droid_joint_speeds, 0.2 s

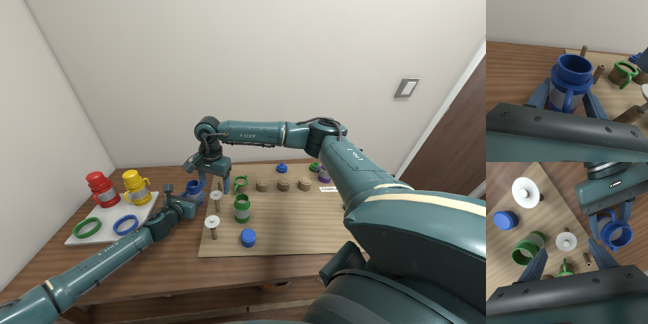R joints 88 43 -88 93 -91 91 -73, 498 -209 951, 0 1 -100, 84 55 1, 77. L joints 60 6 -89 66 -9 -15 -104, 596 -159 866, 63 -72 -30, -76 -66 -1, 57. Torso joints 387. Base. Head -35 34. Camera 102 -51 1334, 68 -47 -56, -57 -82 0

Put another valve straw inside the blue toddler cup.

[0.00, -0.03, -0.19, -0.03, -0.02, -0.15, 0.00, 0.66, -0.01, 0.00, 0.00, -0.01, -0.01, 0.00, 0.00, 0.57, 0.002, 0.000, 0.000, 0.00, 0.00, 0.00]
